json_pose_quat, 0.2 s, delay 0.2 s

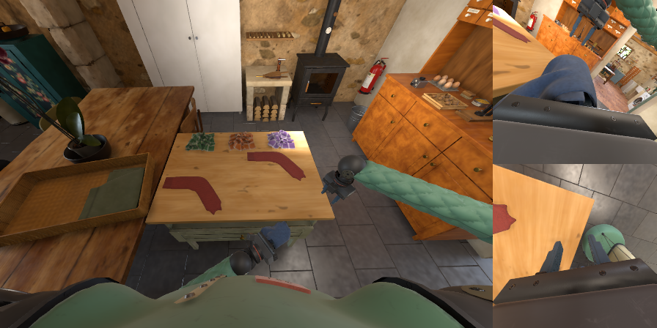R 507 -375 933, 0 1 -100, -86 -51 0, 48. L 357 -157 881, 51 -86 1, -81 -47 35, 4. Base. Head 0 50. Camera 133 -4 1609, 64 0 -77, 0 -100 0
{"right": {"position": [0.507, -0.375, 0.933], "rotation": [0.004, -0.869, 0.495, 0.004], "gripper": 0.048}, "left": {"position": [0.357, -0.157, 0.881], "rotation": [0.457, 0.662, -0.233, 0.547], "gripper": 0.004}, "base": [0.000, 0.000, 0.000], "head": [-0.002, 0.872]}

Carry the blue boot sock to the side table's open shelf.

{"left": {"rotation": [0.253, 0.550, -0.438, 0.665], "gripper": 0.000}}
